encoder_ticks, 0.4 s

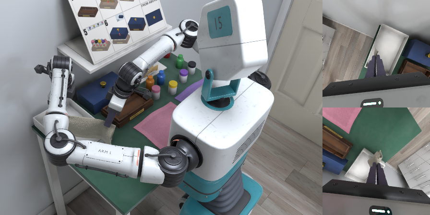R joints 108 -1 -95 92 -87 74 66, 417 135 196, 24 19 -95, -49 87 5, 5. L joints 94 37 -82 81 84 -94 -108, 578 225 196, 17 1 -98, 48 -88 8, 4. Torso joints 328. Base. Camera -265 753 1194, 42 -58 -70, -76 -64 8
3273,2031,971,3095,1055,2894,2798,5,3115,2474,1120,2972,3005,978,820,4,328,0,0,2048

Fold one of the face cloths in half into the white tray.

3265,1990,955,3028,1001,2854,2922,4,3110,2420,1122,2860,2969,1032,621,0,328,0,0,2048
